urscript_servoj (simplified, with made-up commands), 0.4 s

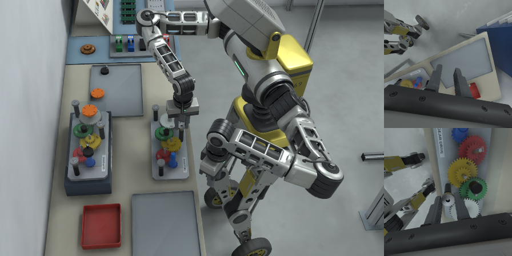R joints 92 22 -104 123 -96 78 21, 296 -38 953, 0 0 -100, 99 -16 0, 26. L joints 135 77 -116 122 -73 100 -9, 333 325 1122, 0 0 -100, 80 59 0, 26. Torso joints 466. Base. Camera 726 1016 2261, -27 -60 -76, -93 36 5
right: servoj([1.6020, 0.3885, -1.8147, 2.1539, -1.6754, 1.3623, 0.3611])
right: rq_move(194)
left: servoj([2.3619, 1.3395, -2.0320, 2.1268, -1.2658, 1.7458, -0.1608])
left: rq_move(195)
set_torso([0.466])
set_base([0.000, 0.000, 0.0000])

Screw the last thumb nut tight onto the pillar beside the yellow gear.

right: servoj([1.5874, 0.3866, -1.8279, 2.1490, -1.6972, 1.3532, 0.3630])
right: rq_move(255)
left: servoj([2.3614, 1.3384, -2.0322, 2.1262, -1.2657, 1.7453, -0.1606])
